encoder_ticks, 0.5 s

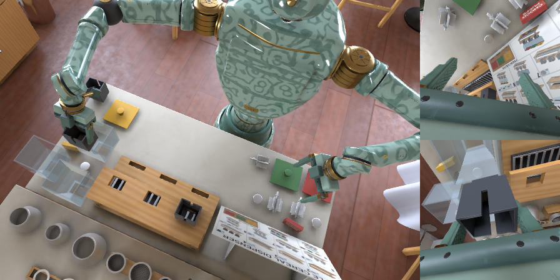R joints 101 72 -95 87 109 -83 39, 547 -482 271, 34 0 -94, -1 100 -1, 73. L joints 93 77 -90 131 111 -74 11, 393 244 255, 19 -37 -91, 89 45 0, 110. Torso joints 329. Base. Camera 792 16 1153, -42 -10 -90, -38 92 7
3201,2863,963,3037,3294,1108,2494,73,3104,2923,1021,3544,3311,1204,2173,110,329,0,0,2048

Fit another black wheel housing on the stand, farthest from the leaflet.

3211,2693,921,3029,3255,1129,2658,64,3104,2924,1021,3544,3312,1204,2172,110,329,0,0,2048
